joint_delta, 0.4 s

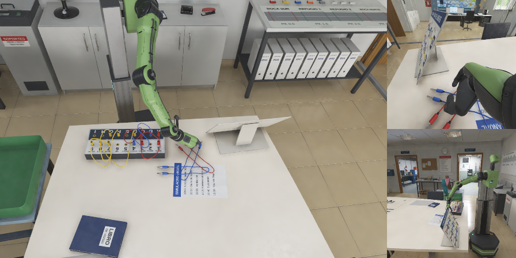R joints -47 61 53 33 111, 185 -609 113, 26 43 -87, 76 -64 -9, 13, tips 17 28 107, 17 67 108, 6 44 74, -10 40 66. Torso joints 833. Base. Camera -199 -1463 1358, 26 58 -77, 94 -32 8

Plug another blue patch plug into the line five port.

R494508501507509501t500499500i499500499m500500500r500501501 T452 B500500500
